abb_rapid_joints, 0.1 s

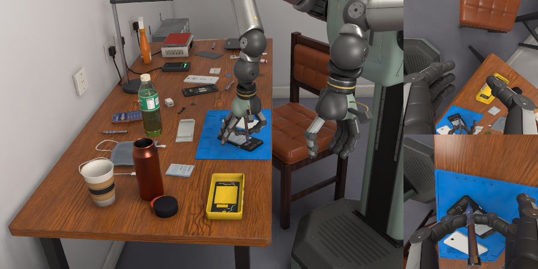R joints 119 12 -131 110 -55 18 -160, 466 -96 66, -3 -10 -99, 95 -30 0, 5, tips 0 -13 129, 23 81 144, 0 10 131, -23 81 144. L joints 139 55 -126 125 -76 15 -26, 472 292 216, 18 0 -98, 98 -1 18, 52, tips 0 36 145, 23 -34 146, 0 -34 146, -23 -34 146. Torso joints 628. Base. Camera 1056 971 770, -33 -80 -49, -90 42 -8
T_ROB_R: MoveAbsJ [119.3,11.5,-131.3,110.3,-54.5,17.9,-160.2], vmax, fine, tool0;
T_ROB_R: g_MoveTo 5.0;
T_ROB_R: Set_thumb [0.0,-12.9,129.0];
T_ROB_R: Set_index [23.0,81.0,144.3];
T_ROB_R: Set_middle [0.0,9.8,130.8];
T_ROB_R: Set_ring [-23.0,81.0,144.3];
T_ROB_L: MoveAbsJ [139.2,55.2,-126.0,125.3,-75.7,15.1,-25.7], vmax, fine, tool0;
T_ROB_L: g_MoveTo 52.5;
T_ROB_L: Set_thumb [0.0,35.9,145.2];
T_ROB_L: Set_index [23.0,-34.2,146.4];
T_ROB_L: Set_middle [0.0,-34.3,146.5];
T_ROB_L: Set_ring [-23.0,-34.5,146.2];
Set_torso [628.4];
Set_base [0.0,0.0,0.0];

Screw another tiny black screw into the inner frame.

T_ROB_R: MoveAbsJ [119.2,12.0,-131.4,110.5,-54.3,17.7,-160.4], vmax, fine, tool0;
T_ROB_R: g_MoveTo 0.0;
T_ROB_R: Set_thumb [0.0,9.0,112.0];
T_ROB_R: Set_index [23.0,81.5,143.9];
T_ROB_R: Set_middle [0.0,-23.2,99.6];
T_ROB_R: Set_ring [-23.0,81.5,143.9];
T_ROB_L: g_MoveTo 52.3;
T_ROB_L: Set_thumb [0.0,36.0,145.1];
T_ROB_L: Set_index [23.0,-34.3,146.3];
T_ROB_L: Set_middle [0.0,-34.0,146.6];
T_ROB_L: Set_ring [-23.0,-34.3,146.7];
Set_base [0.1,0.0,0.0];
